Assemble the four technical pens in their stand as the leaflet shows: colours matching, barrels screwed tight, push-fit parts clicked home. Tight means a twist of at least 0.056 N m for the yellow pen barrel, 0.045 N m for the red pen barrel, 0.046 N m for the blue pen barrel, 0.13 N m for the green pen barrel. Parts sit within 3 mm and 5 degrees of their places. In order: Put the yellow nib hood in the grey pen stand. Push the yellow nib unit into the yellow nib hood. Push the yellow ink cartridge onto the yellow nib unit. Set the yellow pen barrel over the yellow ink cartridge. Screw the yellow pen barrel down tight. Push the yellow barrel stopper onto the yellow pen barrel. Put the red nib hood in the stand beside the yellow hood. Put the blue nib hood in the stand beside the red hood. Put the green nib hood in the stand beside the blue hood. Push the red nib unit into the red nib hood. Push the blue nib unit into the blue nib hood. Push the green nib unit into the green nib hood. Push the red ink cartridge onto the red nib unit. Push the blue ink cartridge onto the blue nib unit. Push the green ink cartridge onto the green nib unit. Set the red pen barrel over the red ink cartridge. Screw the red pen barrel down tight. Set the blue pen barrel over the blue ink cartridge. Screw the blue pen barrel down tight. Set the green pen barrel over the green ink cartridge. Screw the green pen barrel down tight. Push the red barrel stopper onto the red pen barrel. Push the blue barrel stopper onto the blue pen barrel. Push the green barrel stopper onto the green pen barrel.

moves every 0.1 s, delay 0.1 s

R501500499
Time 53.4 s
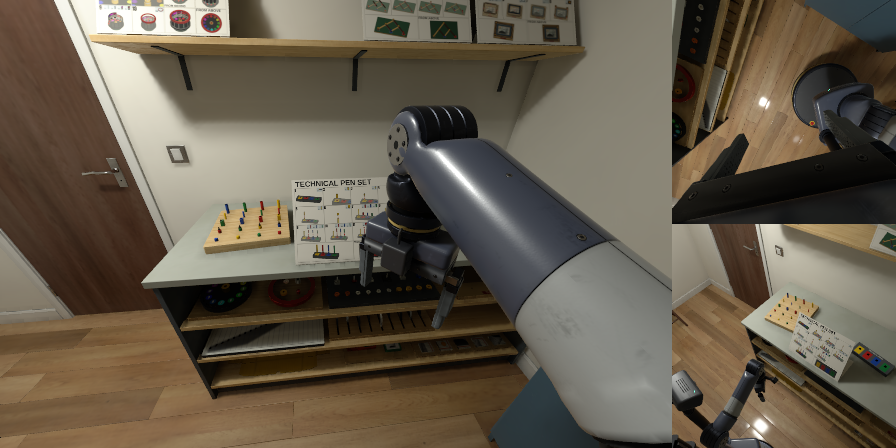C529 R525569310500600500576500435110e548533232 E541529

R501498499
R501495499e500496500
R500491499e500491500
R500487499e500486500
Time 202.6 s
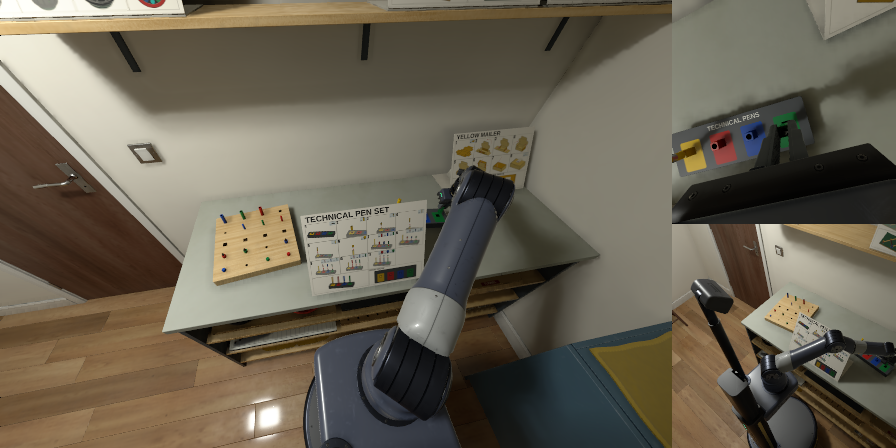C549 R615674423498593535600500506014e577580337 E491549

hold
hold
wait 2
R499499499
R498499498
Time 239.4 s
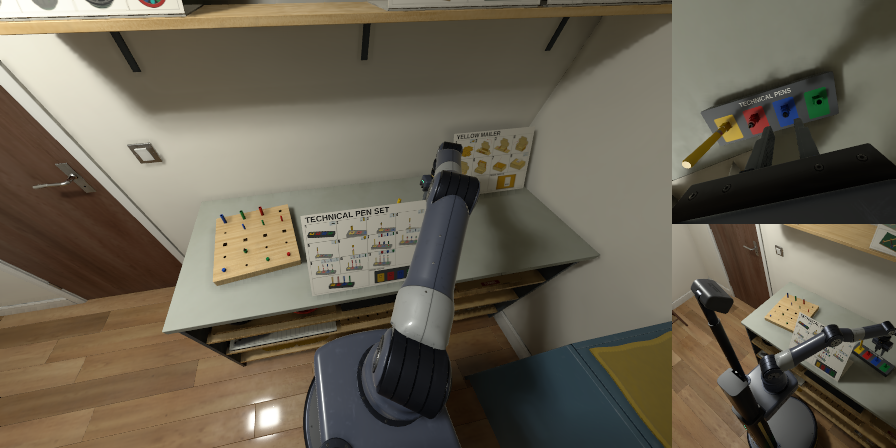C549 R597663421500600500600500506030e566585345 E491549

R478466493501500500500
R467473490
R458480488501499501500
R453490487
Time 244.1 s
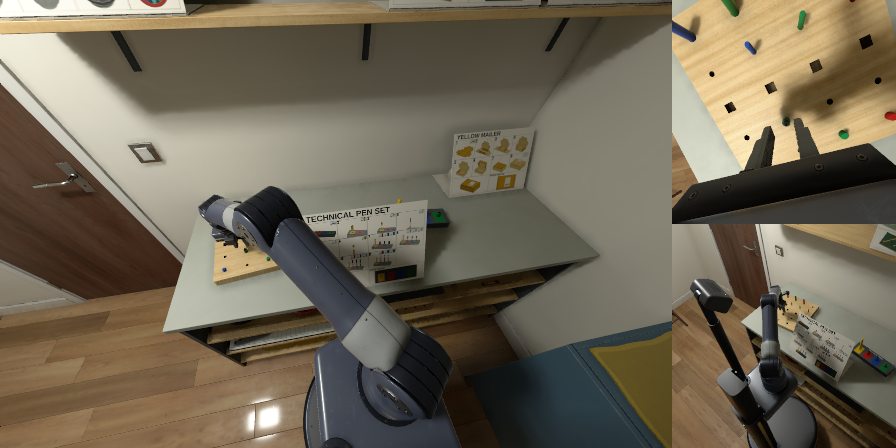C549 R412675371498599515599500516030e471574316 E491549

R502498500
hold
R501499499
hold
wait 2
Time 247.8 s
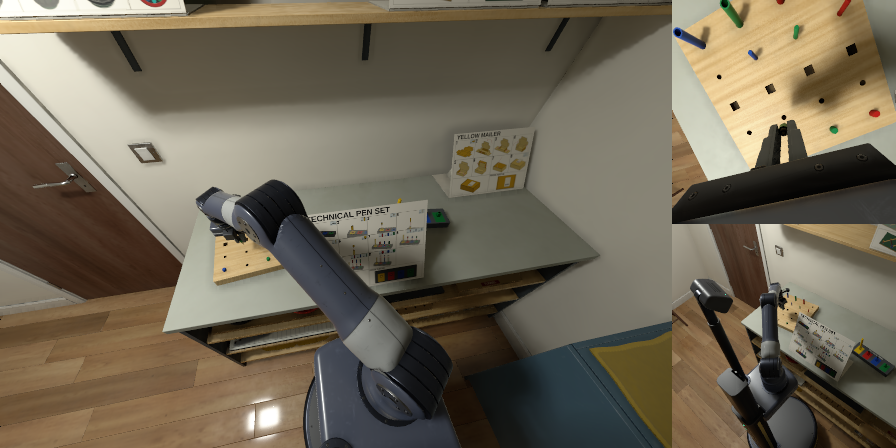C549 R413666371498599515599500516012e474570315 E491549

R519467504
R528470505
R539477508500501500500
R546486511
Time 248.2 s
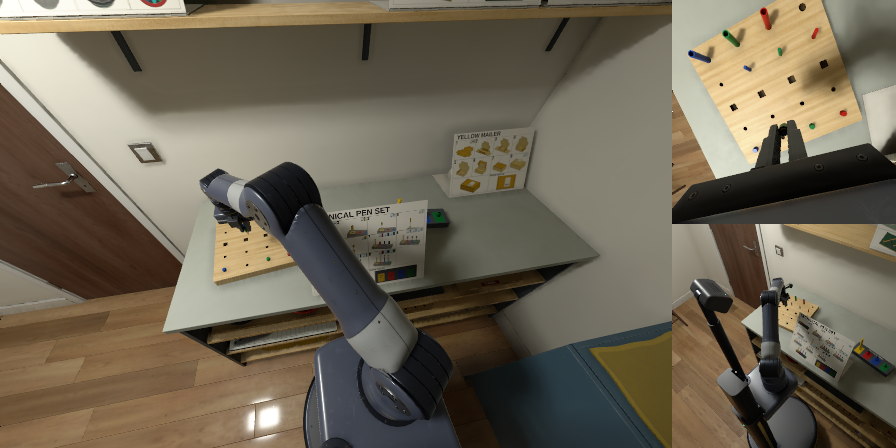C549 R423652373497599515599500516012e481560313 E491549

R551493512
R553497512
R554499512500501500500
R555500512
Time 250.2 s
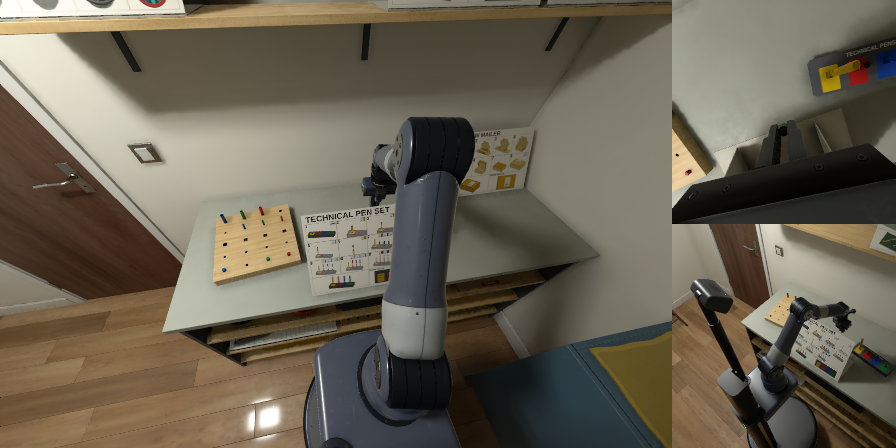C549 R539650403498599515599501511012e536545323 E491549

R553500512500501500500
R554500512
R554499512500501500500
R553499512
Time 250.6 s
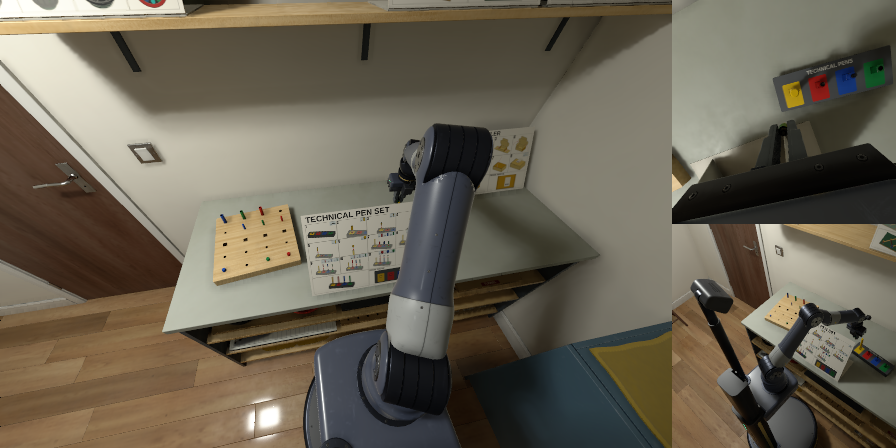C549 R562650409498599515600501509012e547550327 E491549

R553499512501501499500
R553499512501502499500
R553499512
R552501512
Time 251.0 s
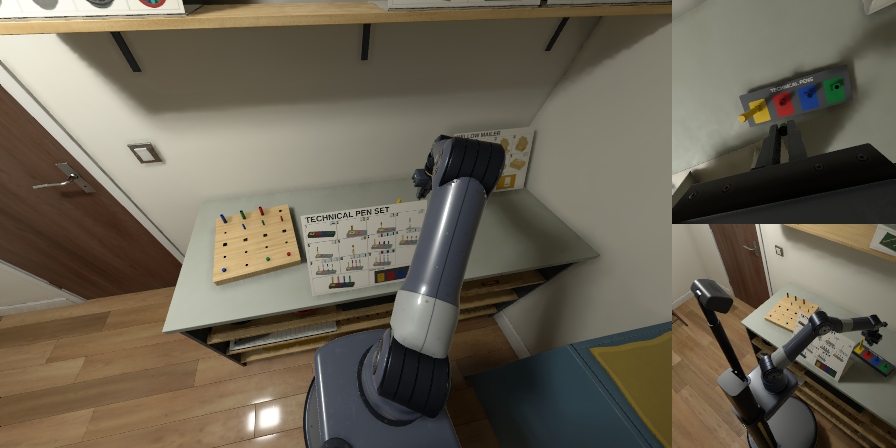C549 R586650415498599516600500507012e558558332 E491549

R550505511
R547511510500501500500
R538520508
R529529506
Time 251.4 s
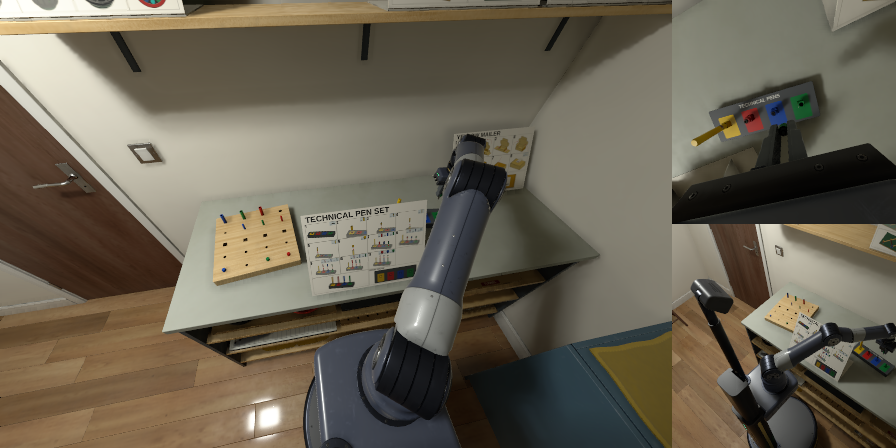C549 R607654420498599515600501507012e570573337 E491549

R519533504
R510533502
R504526501
R501516500
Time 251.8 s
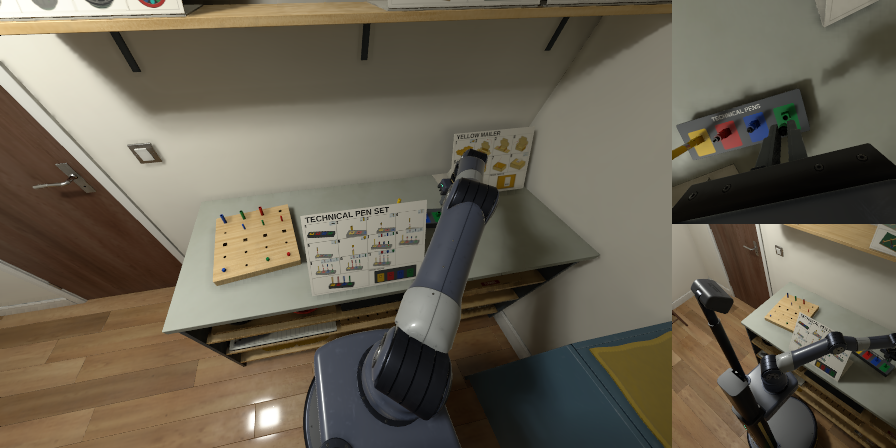C549 R615668422498599515600501507012e576588341 E491549

R500507499
hold
hold
R500499499
hold
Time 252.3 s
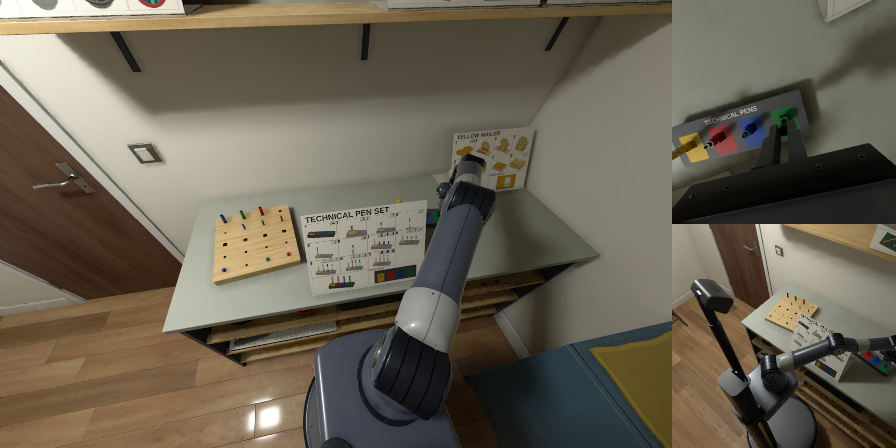C549 R615672422498599516600501507012e577590342 E491549

hold
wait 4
R499501499
R499504499
R499508499
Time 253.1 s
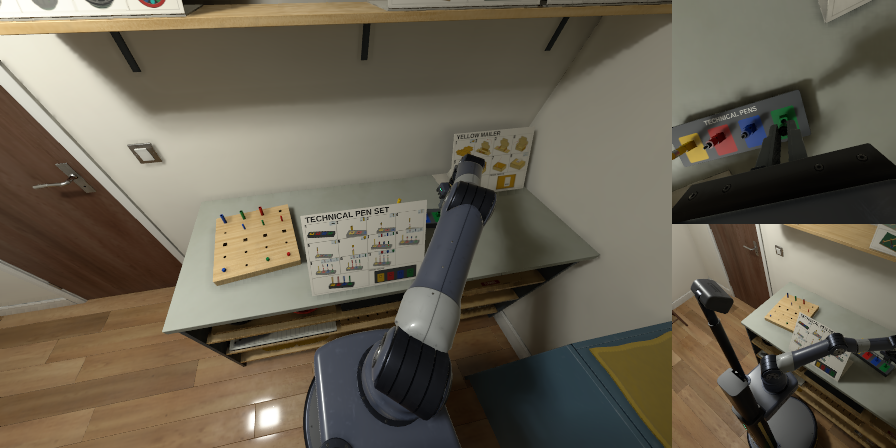C549 R615672423498599516600501507012e577591342 E491549

R499511499
R499512499
R499511499
R500508499
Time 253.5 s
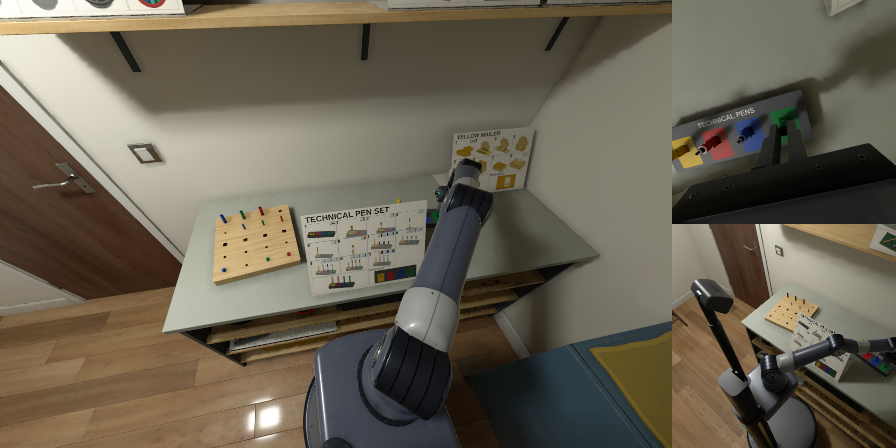C549 R615677423498599515600501507012e577593342 E491549

R500506499
R500506499
R500506499
R499508499
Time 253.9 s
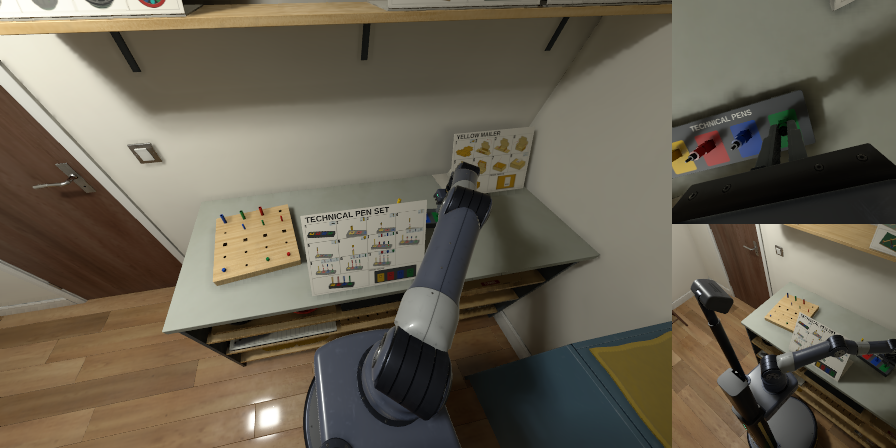C549 R615680423498599516600500507012e577595343 E491549

R499510499
R499511499
R500509499
R500505499
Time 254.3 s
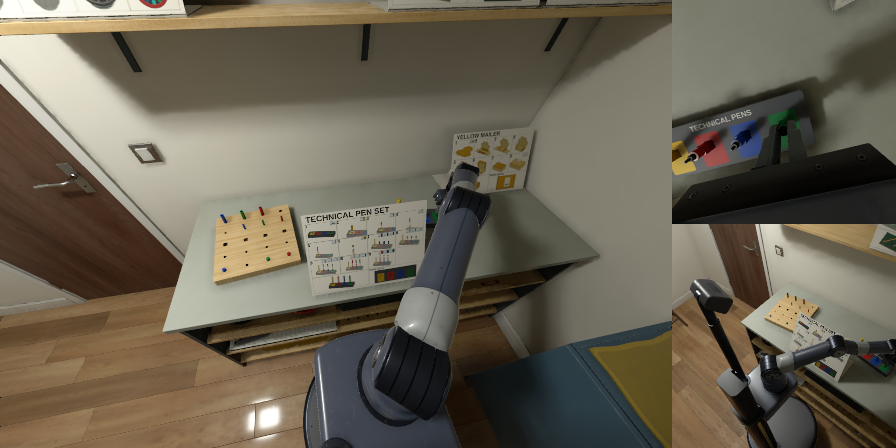C549 R615680423499599516600500507012e577595343 E491549

R500501499
R500497499
R500495499
R500494499
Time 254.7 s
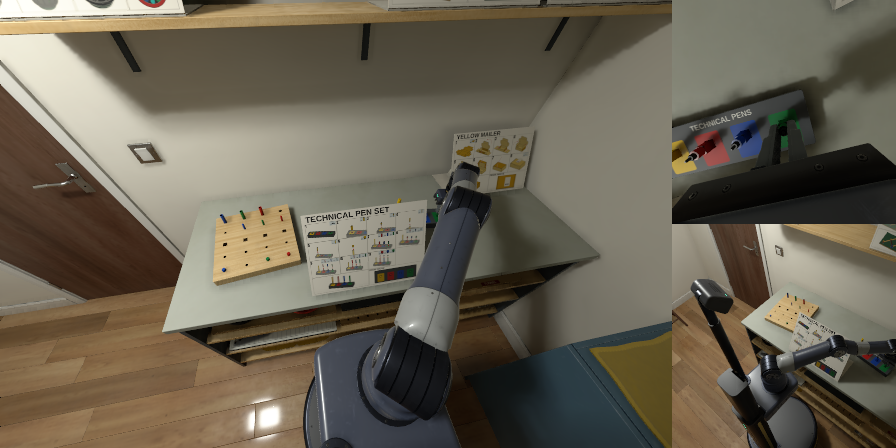C549 R615680423498599515600501507012e577595343 E491549

hold
hold
hold
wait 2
R498498498
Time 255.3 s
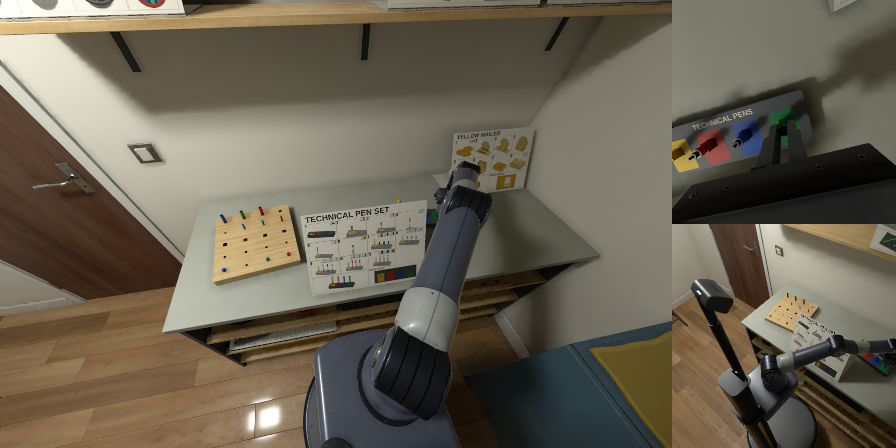C549 R615679423498599515600501507012e577594343 E491549

hold
R499499499500500499500
hold
hold
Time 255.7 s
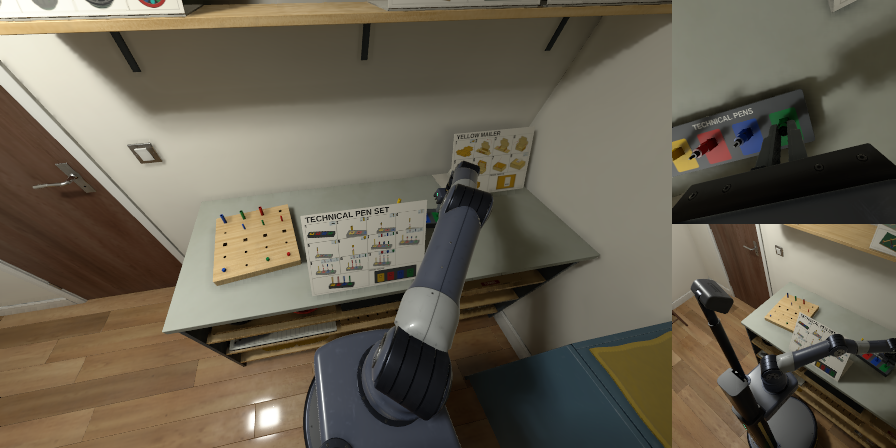C549 R614679422499599515600500506012e577593343 E491549

hold
R500501499
R499503499
R499503499
R500502499500500500518
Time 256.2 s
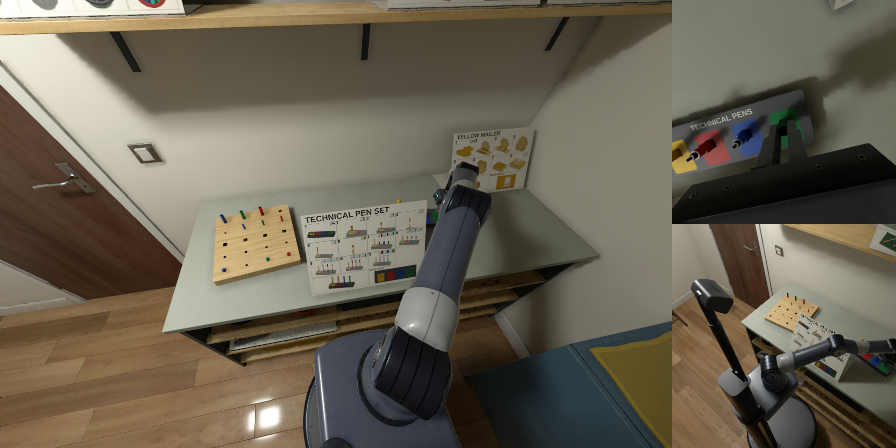C549 R614680422499599515600500506012e577594343 E491549

hold
hold
hold
hold
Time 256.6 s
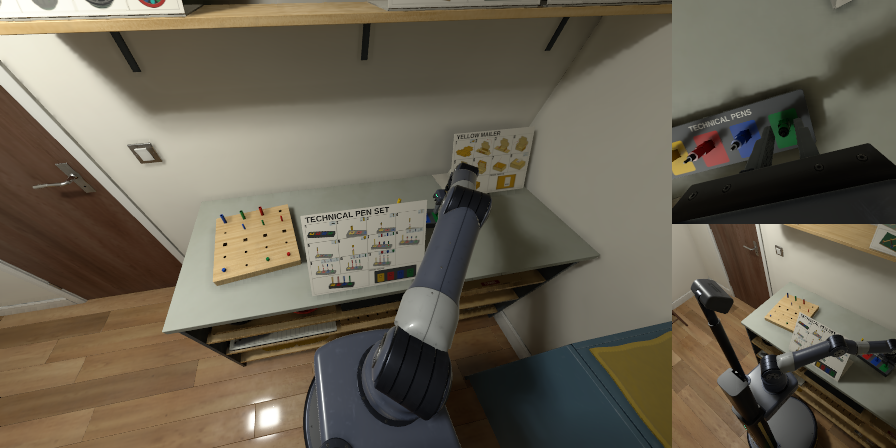C549 R614680422499599515600500506030e577595343 E491549

hold
R499487499
R499475499
R499468499
R498467498
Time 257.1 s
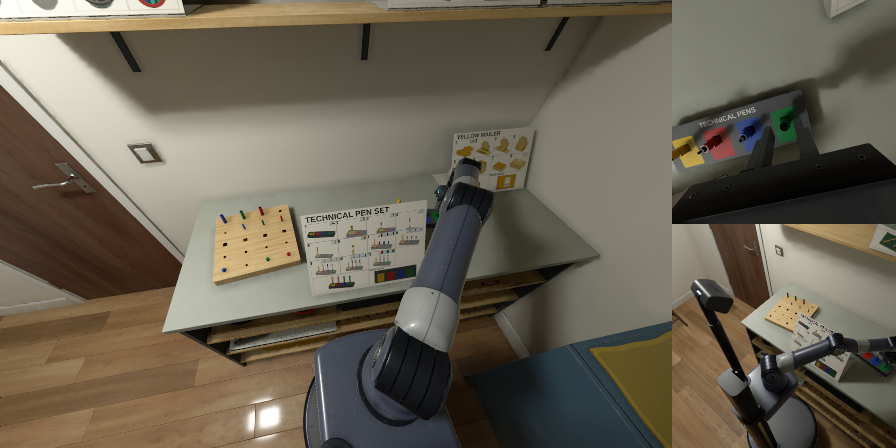C549 R614675422499599515600500506030e576591342 E491549

R495464498
R491463498
R483464498500499500500
R474466498
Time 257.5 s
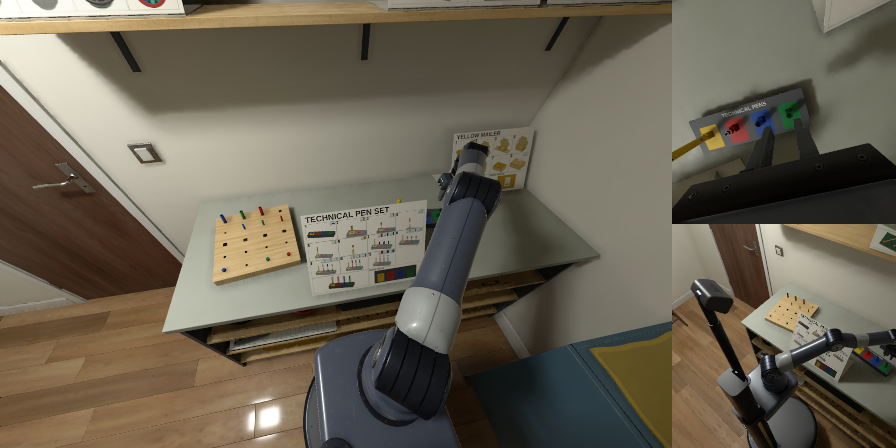C549 R611658422499599515600500507030e574583340 E491549

R463474497500498500500
R455483497500497500500
R450491497500497501500
R447496496500497501500
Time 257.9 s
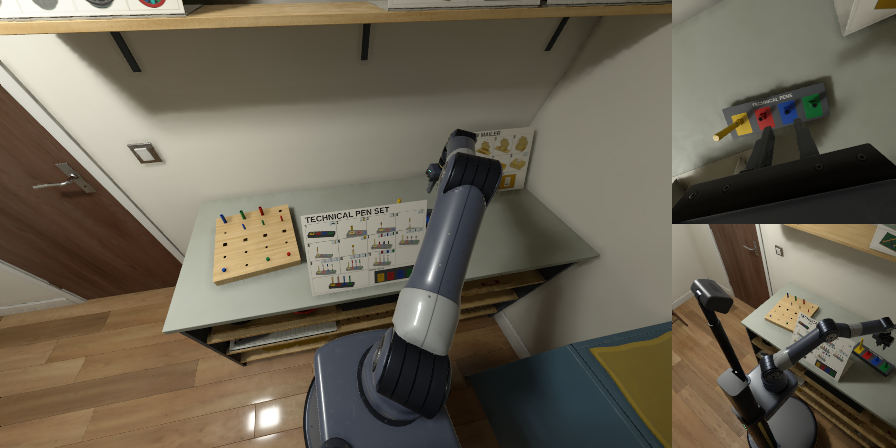C549 R595649421499599516599500510030e565569337 E491549

R446499496500497500500
R445499497500497500500
R447499497500497500500
R447499496500497500500
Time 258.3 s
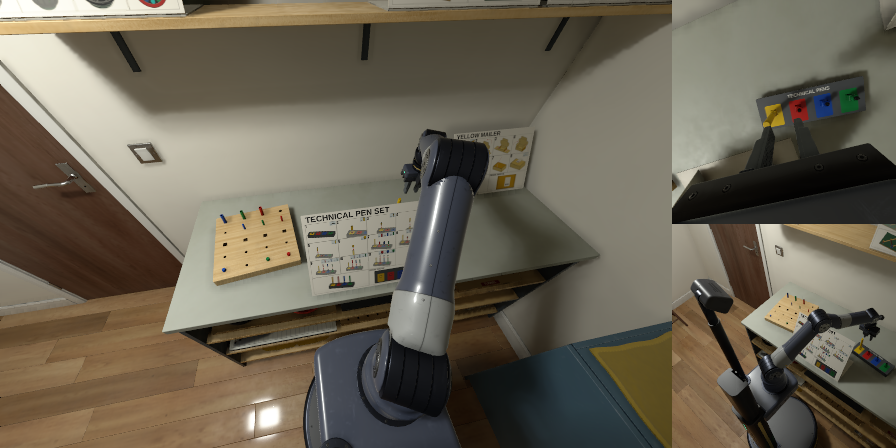C549 R574648420498599515599500514030e554560334 E491549

R446499496500497501500
R446499496500497501500
R447499496500497500500
R446499497500497500500
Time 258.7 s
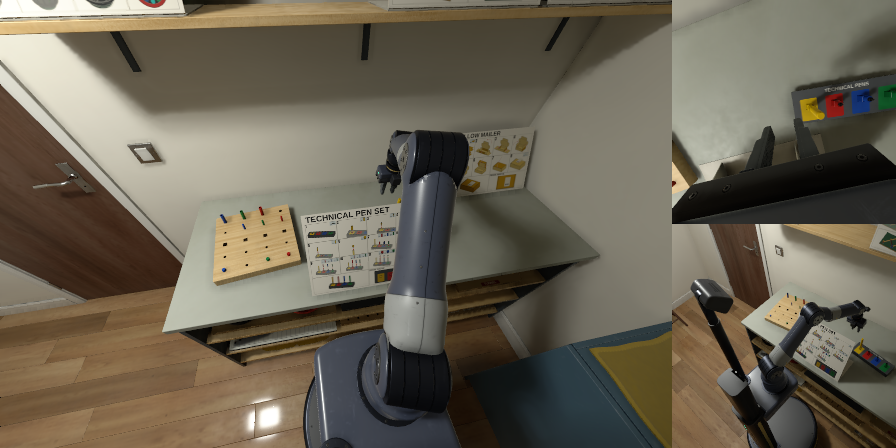C549 R547648418497599515598500519030e543555333 E491549

R446499497500497501500
R447499496500497501500
R447499496500497500500
R447499497500497500500
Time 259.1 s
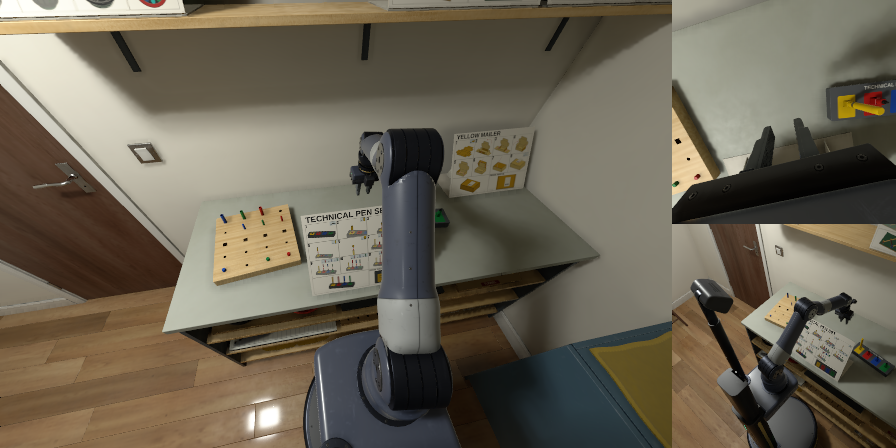C549 R526648417497599515597500523030e532553332 E491549

R447499497500497501500
R447499496500497501500
R447499496501497500500
R447499497501497500500
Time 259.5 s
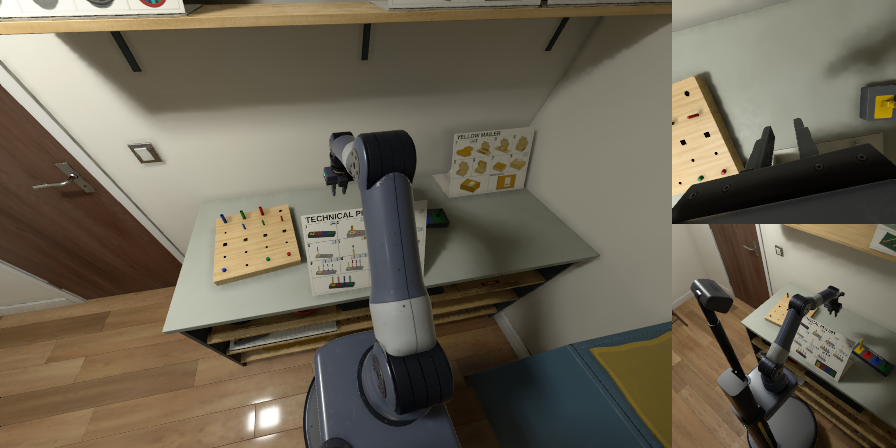C549 R499648416496599515596500528030e521555331 E491549

R447500497500497501500
R447499497500497501500
R448499496500497500500
R448499496500497500500
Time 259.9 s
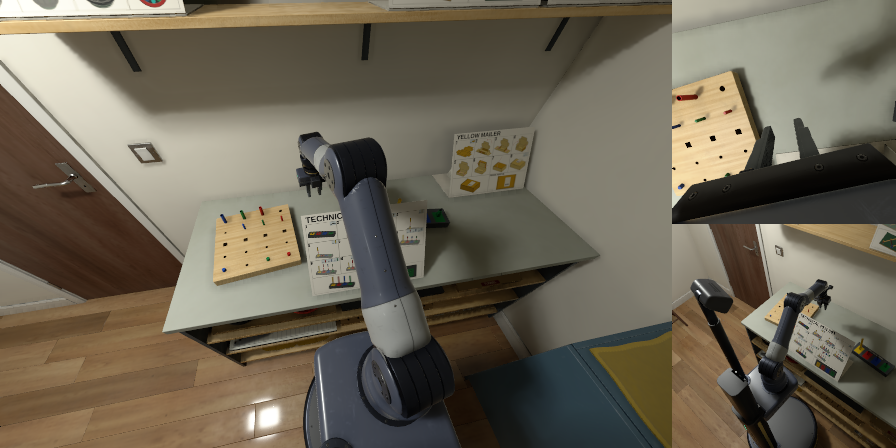C549 R476648414495599515595500532030e510559332 E491549

R447502497500497501500
R450505497500497501500
R455513497
R463522497501498500500
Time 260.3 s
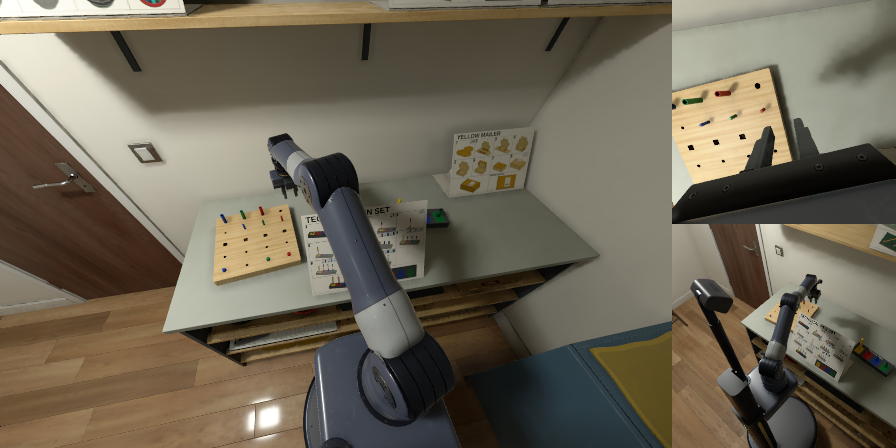C549 R453650413495599514593500536030e498567333 E491549

R473530498
R482534499500499501500
R490535500500499501500
R495532499
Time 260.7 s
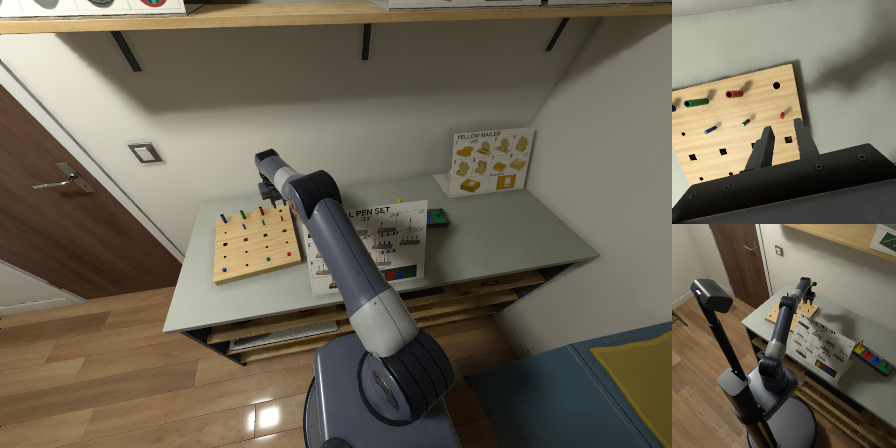C549 R442664412494599514593500538030e490579335 E491549

R497525499
R499517499
R501508499
hold
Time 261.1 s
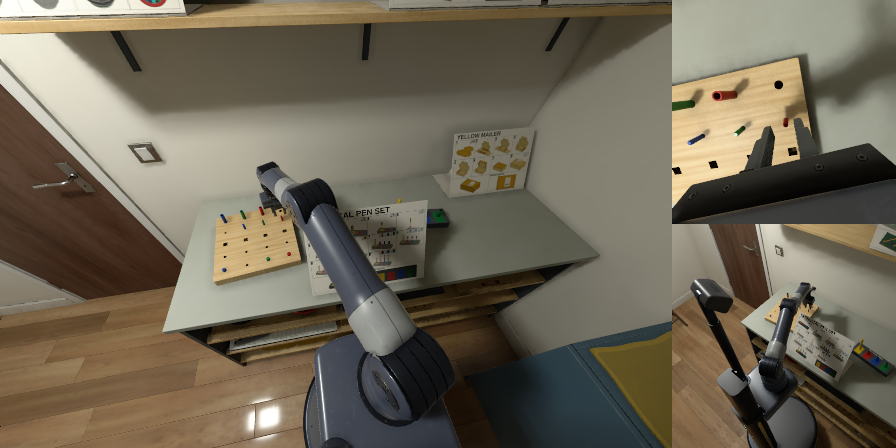C549 R440675412494599514592500538030e488586337 E491549

hold
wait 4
R502499500
hold
hold
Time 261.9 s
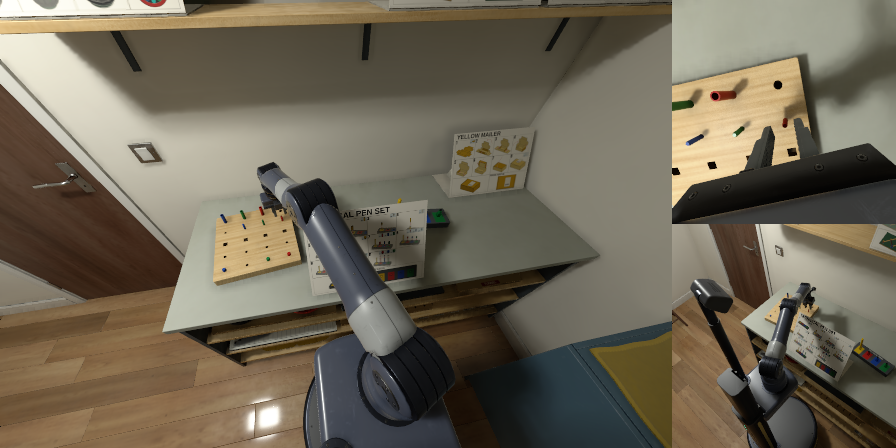C549 R441675412494599515592500538030e488586337 E491549

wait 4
R501508499
R501517499
R501518500
R500513500
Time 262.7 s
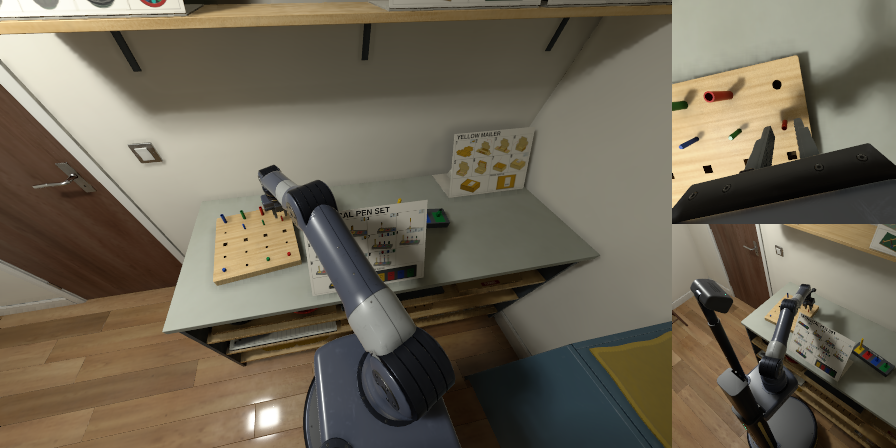C549 R441679412494599514592500538030e487588338 E491549

R501507499
hold
hold
R501499499500500500470
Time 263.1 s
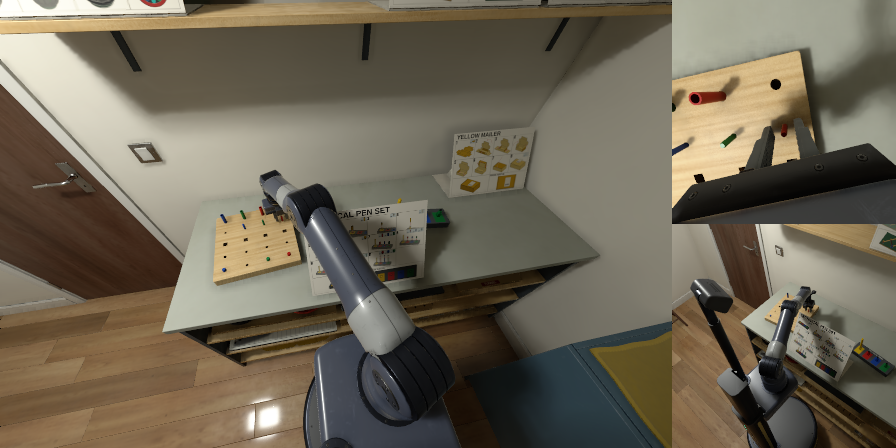C549 R441683412494599515592500538030e487591339 E491549

hold
hold
hold
hold
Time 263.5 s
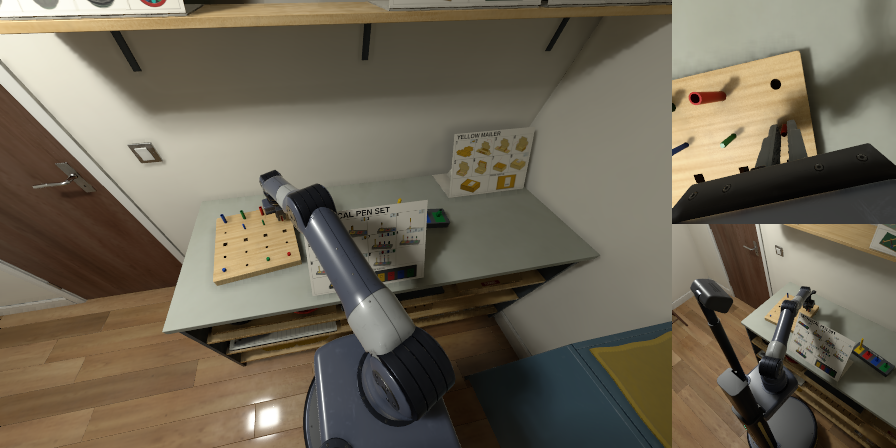C549 R441683412494599514592500538008e487591339 E491549

hold
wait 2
R501489500
R501479499
R502473499
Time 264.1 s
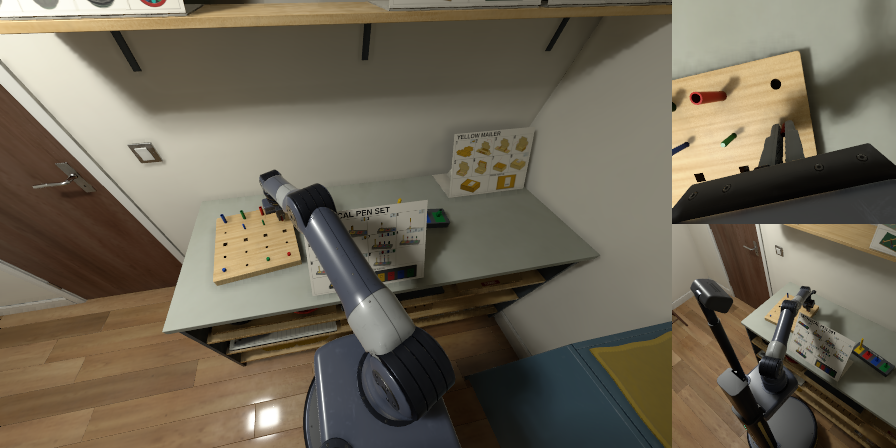C549 R441681412494599514592500538007e487590338 E491549

R502473499
R503471500
R504469500
R507468499
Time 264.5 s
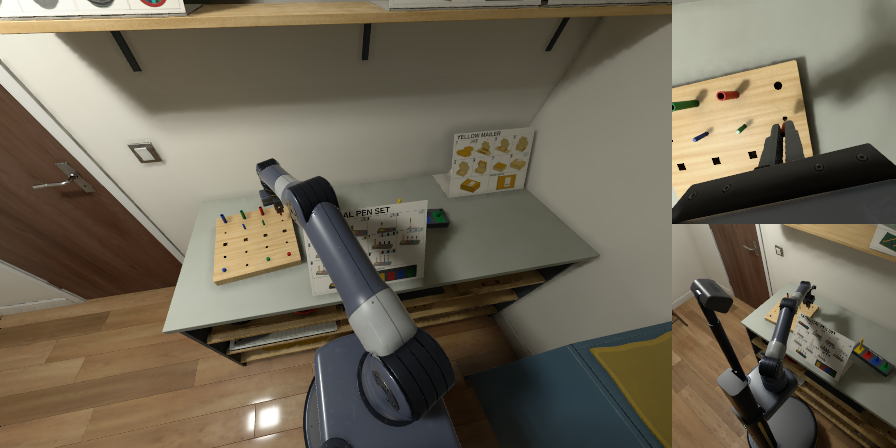C549 R441669412494599515592500538007e489583337 E491549

R510467499
R515466500
R522468500
R532472500
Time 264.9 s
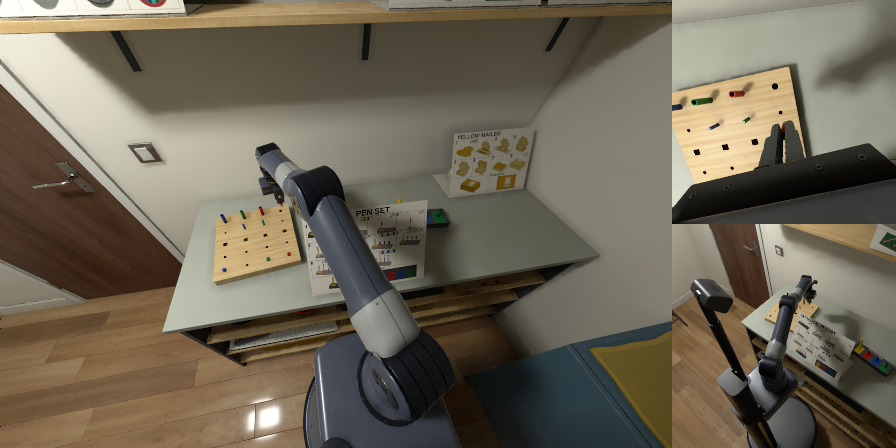C549 R444657413494599515592500538007e492575334 E491549

R540479500
R547487502500501500500
R551495502
R553499501
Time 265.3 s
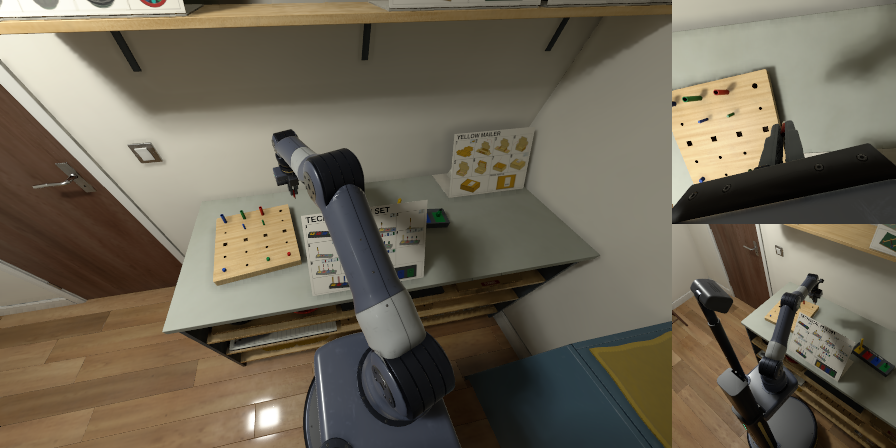C549 R461646414494599515593500538007e502563332 E491549

R554499501500501500500
R554498502
R553499502500501499500
R552500501
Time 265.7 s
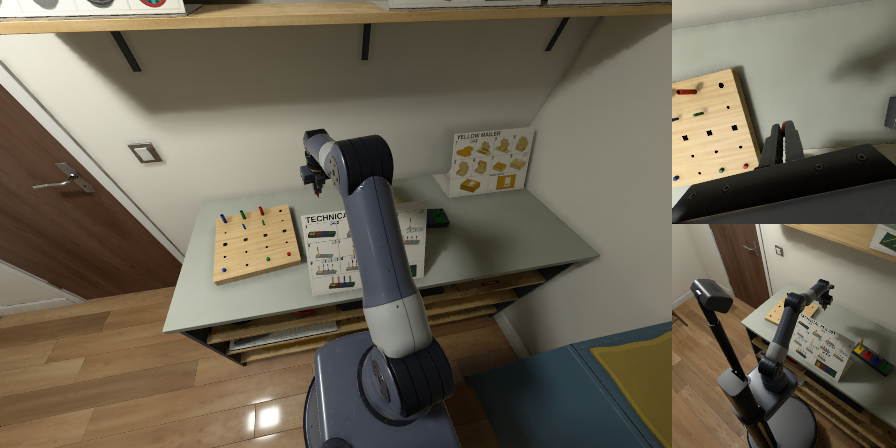C549 R485646415494599515593501537007e513556331 E491549

R553499501500501500500
R553499501
R554499501500501500500
R553499501
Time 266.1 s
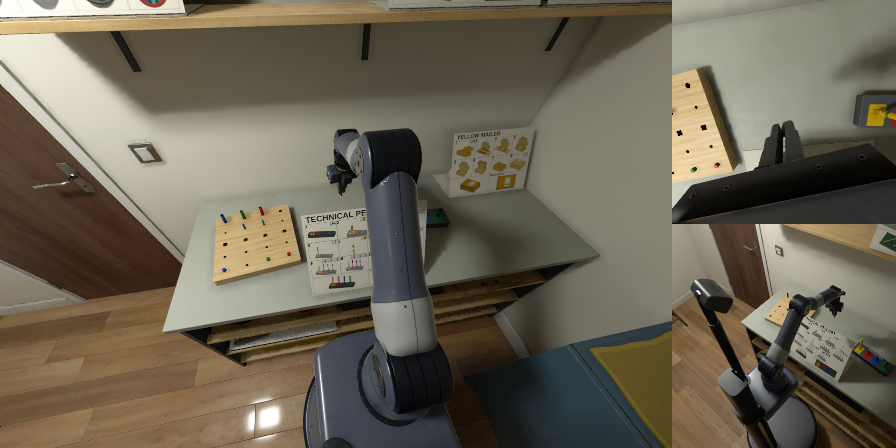C549 R508646416494599515593500536007e524553331 E491549

R553499502500501499500
R553499502
R553499501500501500500
R552499501500501500500
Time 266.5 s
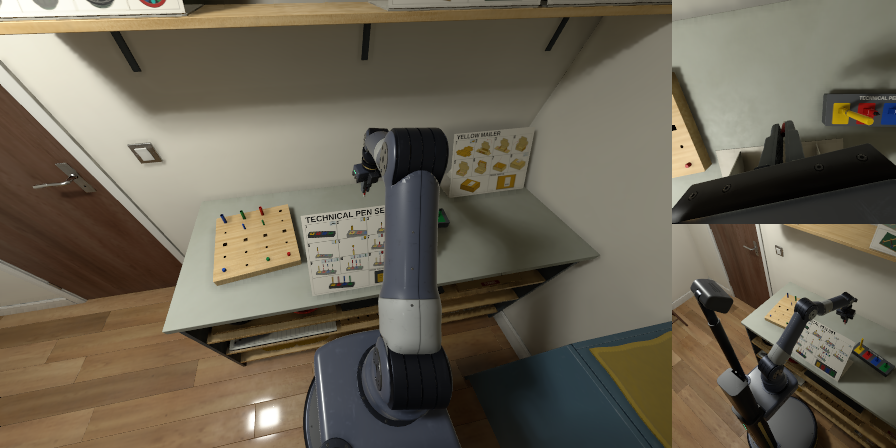C549 R531646418495599515594500534007e535553331 E491549

R552499501
R553500501500501499500
R552500502
R551503501500501500500
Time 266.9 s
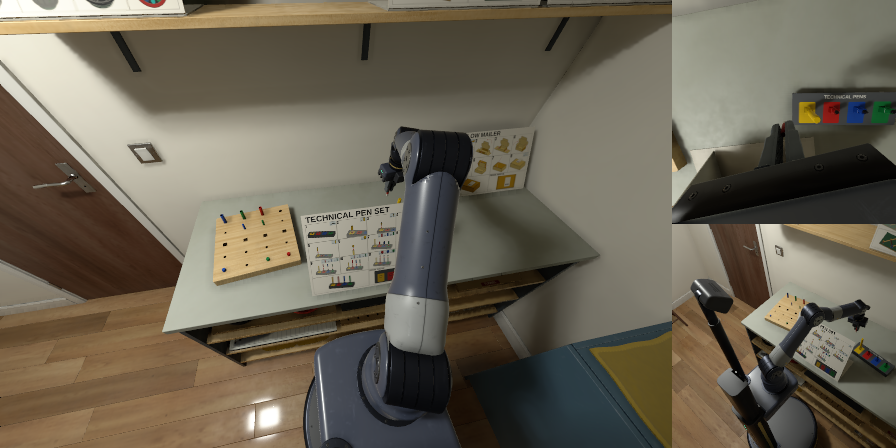C549 R551646419494599515594500534007e545555332 E491549

R548507501
R541516501
R533524501
R523529500500501499500
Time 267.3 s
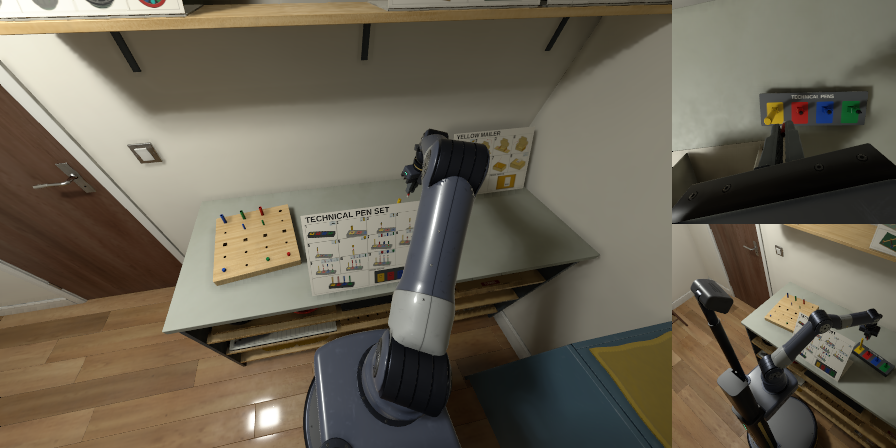C549 R575650420494599515595501533007e555562335 E491549

R513530500
R506525500
R502517499
R500507499
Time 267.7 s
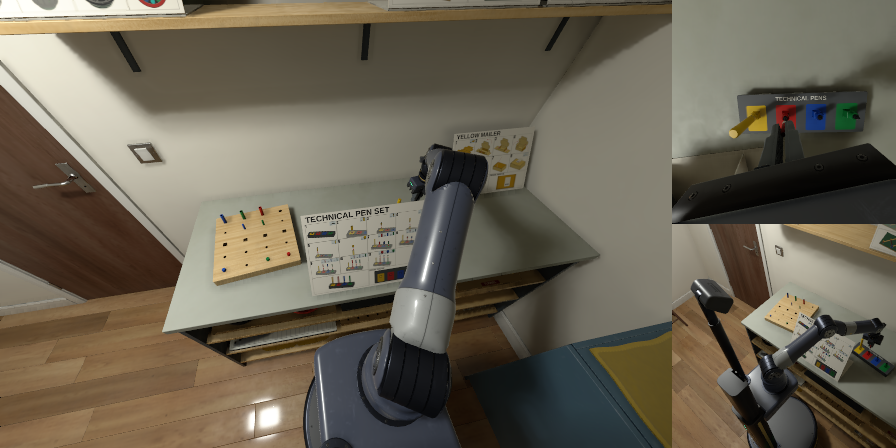C549 R582663421495599514595500532007e560569339 E491549

hold
hold
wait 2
R499499498
R498499498
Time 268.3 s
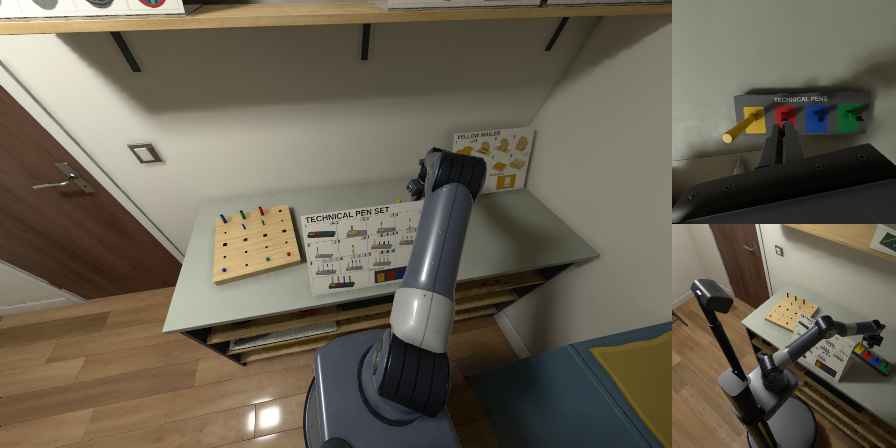C549 R582665421495599515595500532007e560570339 E491549

hold
hold
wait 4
R500503499
R500507498
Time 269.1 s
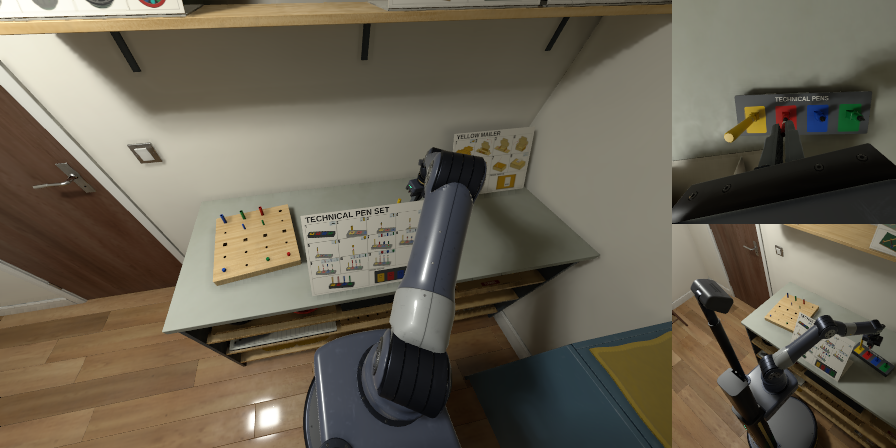C549 R581665420495599515595500532007e560569339 E491549

R500507498
R500506499
R500505499
R500506499
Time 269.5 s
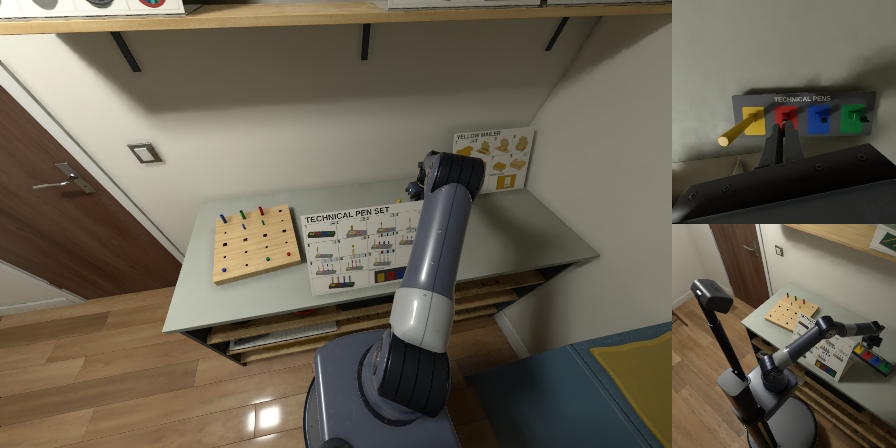C549 R582668420495599515595500532007e560571340 E491549

R500508499
R500510498
R499511498
R499511499
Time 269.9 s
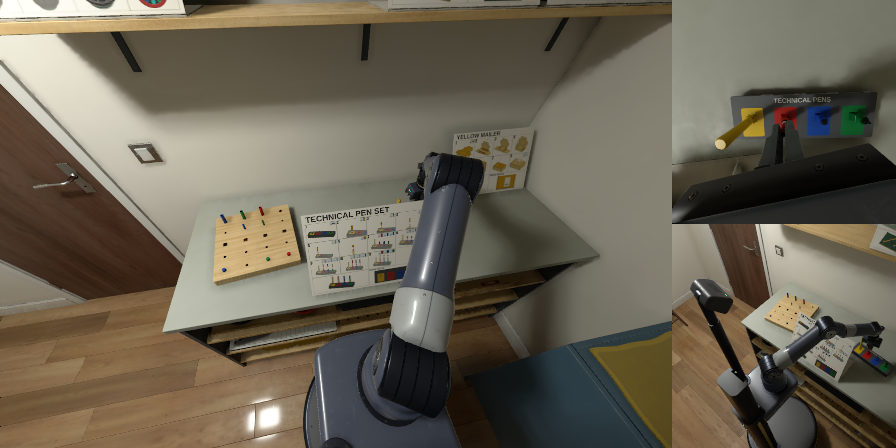C549 R582669421495599515595499532007e560571341 E491549

R499509499
R500508498
R500504498
R500500498
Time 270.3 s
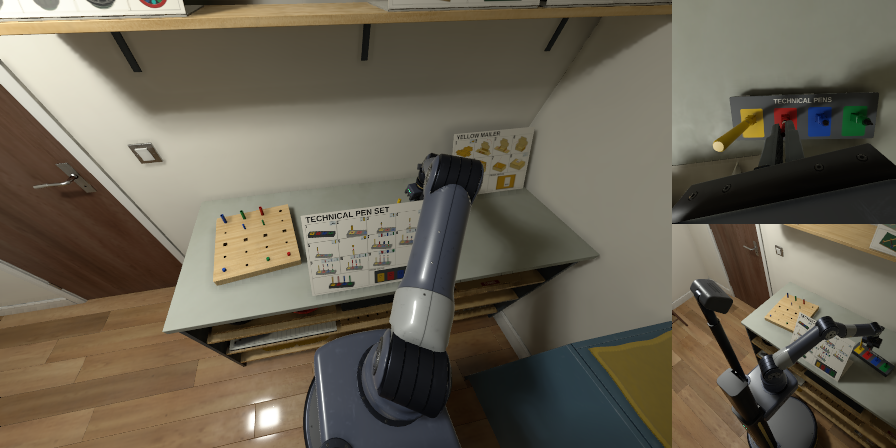C549 R582670421495599515595499532007e560572341 E491549

R499497498
R499494498
R500494499
hold
